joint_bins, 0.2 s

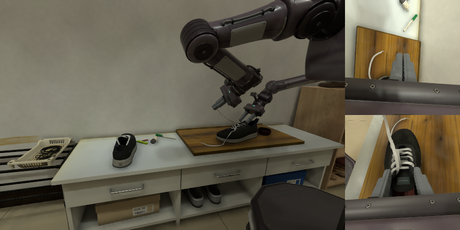R joints 59 26 -84 67 -49 24 -155, 493 31 532, -15 76 -64, 98 19 0, 41. L joints 37 75 -87 140 30 -92 -33, 387 297 647, 55 46 -70, 79 -2 61, 1. Torso joints 471. Base. Camera -330 704 808, 94 -25 -25, -25 -97 2

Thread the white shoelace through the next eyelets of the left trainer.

128 128 128 128 128 128 128 93 99 112 141 120 170 125 95 1 128 128 128 128
